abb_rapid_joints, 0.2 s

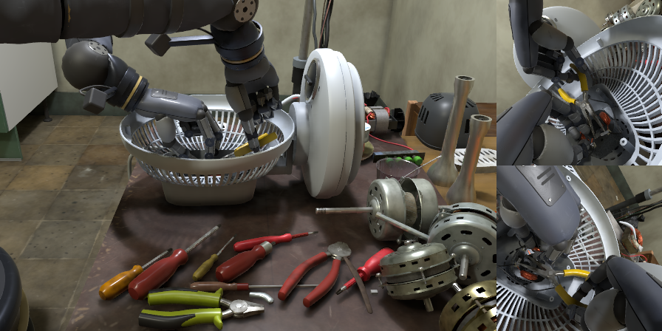R joints 85 0 -89 37 98 -62 -61, 697 17 101, 26 -24 -93, 3 97 -24, 0, tips 17 38 124, 16 57 125, 7 45 63, -10 43 56, -22 42 51. L joints 75 25 -100 100 -164 76 -84, 610 58 49, 32 3 -95, -94 -6 -32, 5, tips 14 -38 122, 24 -57 124, 6 -59 124, -10 -41 61, -21 -41 55. Torso joints 351. Camera 666 -646 396, 3 89 -45, 100 -2 2
T_ROB_R: MoveAbsJ [84.8,0.0,-89.0,36.6,97.6,-62.1,-61.4], vmax, fine, tool0;
T_ROB_R: g_MoveTo 0.0;
T_ROB_R: Set_thumb [16.9,37.8,123.8];
T_ROB_R: Set_index [15.9,57.2,125.4];
T_ROB_R: Set_middle [6.9,44.8,62.9];
T_ROB_R: Set_ring [-9.8,43.2,55.6];
T_ROB_R: Set_little [-21.8,42.2,50.6];
T_ROB_L: MoveAbsJ [75.0,25.5,-100.2,99.8,-164.1,75.6,-83.6], vmax, fine, tool0;
T_ROB_L: g_MoveTo 5.3;
T_ROB_L: Set_thumb [14.5,-37.6,121.8];
T_ROB_L: Set_index [23.6,-56.9,124.1];
T_ROB_L: Set_middle [5.8,-59.0,123.8];
T_ROB_L: Set_ring [-10.0,-40.9,61.2];
T_ROB_L: Set_little [-21.1,-40.6,55.0];
Set_torso [350.9];

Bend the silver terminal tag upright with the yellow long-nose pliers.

T_ROB_R: MoveAbsJ [84.7,-0.5,-88.9,35.5,97.9,-62.3,-62.0], vmax, fine, tool0;
T_ROB_R: g_MoveTo 0.4;
T_ROB_R: Set_thumb [22.4,68.8,108.7];
T_ROB_R: Set_index [22.7,24.4,106.6];
T_ROB_R: Set_middle [6.8,44.6,63.5];
T_ROB_R: Set_ring [-10.3,42.8,55.6];
T_ROB_R: Set_little [-21.1,41.4,51.0];
T_ROB_L: MoveAbsJ [74.4,25.2,-100.5,98.8,-164.1,74.9,-83.5], vmax, fine, tool0;
T_ROB_L: g_MoveTo 3.0;
T_ROB_L: Set_thumb [15.4,-38.3,122.4];
T_ROB_L: Set_index [23.6,-57.5,124.1];
T_ROB_L: Set_middle [5.7,-56.3,123.5];
T_ROB_L: Set_ring [-10.1,-40.7,61.0];
T_ROB_L: Set_little [-21.0,-40.1,55.3];
